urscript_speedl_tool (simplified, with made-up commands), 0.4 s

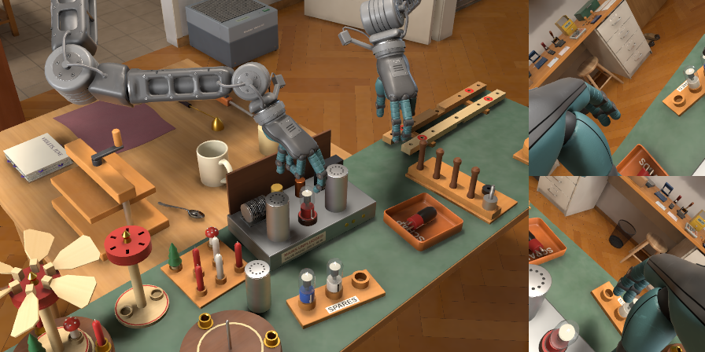R 41 815 1066, 0 100 -1, 77 -1 -63, 83, tips 15 -3 124, 24 95 125, 6 95 125, -10 41 62. L 231 744 1144, 0 100 -1, -27 1 96, 84, tips 15 3 124, 24 -96 126, 6 -96 125, -10 -40 66. Base. Camera 1770, -2 61 80, 100 4 0

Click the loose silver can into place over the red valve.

right: speedl(in_tool([-0.252, 0.044, -0.005, 0.00, 0.00, -0.08]), a=5)
right: rq_move(32)
right: set_thumb([0.000, 0.000, 0.000])
right: set_index([0.000, 0.000, 0.000])
right: set_middle([0.000, 0.000, 0.000])
right: set_ring([0.000, -0.001, 0.003])
left: speedl(in_tool([0.000, 0.000, 0.000, 0.00, 0.00, 0.00]), a=5)
left: rq_move(32)
left: set_thumb([0.000, 0.000, 0.000])
left: set_index([0.000, 0.000, 0.000])
left: set_middle([0.000, 0.000, 0.000])
left: set_ring([0.000, 0.000, 0.000])
set_base([0.000, 0.000, 0.000])
